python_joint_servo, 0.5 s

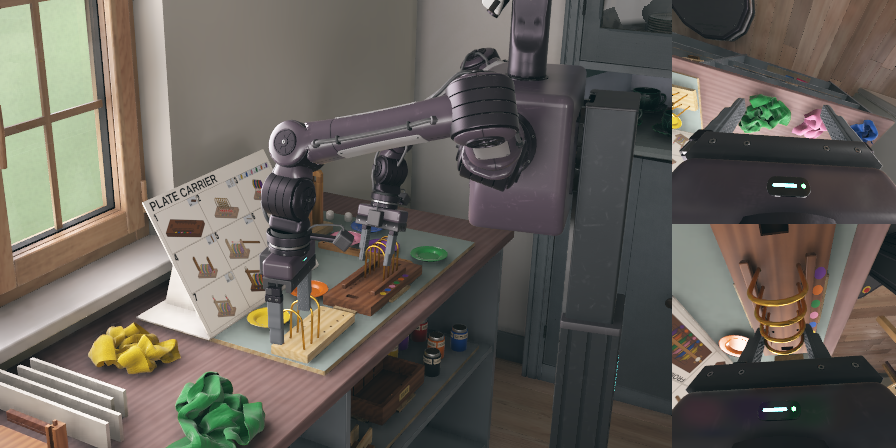R joints 89 65 -119 115 -47 -3 57, 397 -208 89, 6 31 -95, -98 20 0, 53. L joints 16 121 -27 112 -70 24 105, 332 506 285, 0 0 -100, 0 100 0, 110. Torso joints 779. Base. Camera -158 1765 973, 29 -88 -36, -95 -32 0
right.servo_j([1.560, 1.142, -2.074, 2.015, -0.825, -0.047, 0.992])
right.gripper.move(0.053)
left.servo_j([0.271, 2.109, -0.478, 1.951, -1.218, 0.420, 1.826])
left.gripper.move(0.110)
torso.move(0.779)
base.move(0.000, 0.000, 0.000)

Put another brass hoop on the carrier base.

right.servo_j([1.565, 1.146, -2.071, 2.022, -0.834, -0.048, 0.999])
right.gripper.move(0.071)
left.servo_j([0.276, 2.110, -0.483, 1.953, -1.216, 0.420, 1.825])
